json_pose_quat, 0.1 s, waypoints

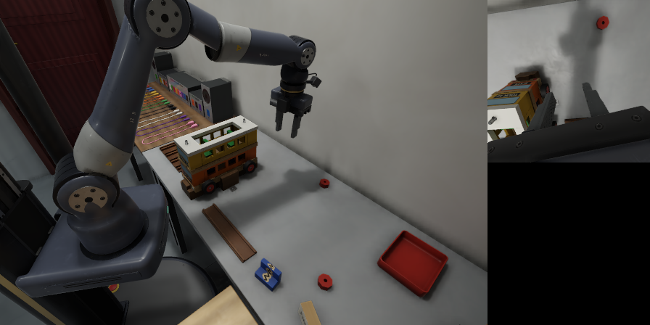R 563 186 219, -3 2 -100, 61 -79 -3, 46. Base. Camera 337 -426 594, 12 78 -62, 99 -16 -2
{"arm": {"position": [0.563, 0.186, 0.219], "rotation": [0.013, -0.946, -0.325, 0.011], "gripper": 0.046}, "base": [0.000, 0.000, 0.000]}

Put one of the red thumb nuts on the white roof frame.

{"arm": {"position": [0.611, 0.168, 0.199], "rotation": [0.017, -0.938, -0.345, -0.014]}, "base": [0.000, 0.000, -0.001]}
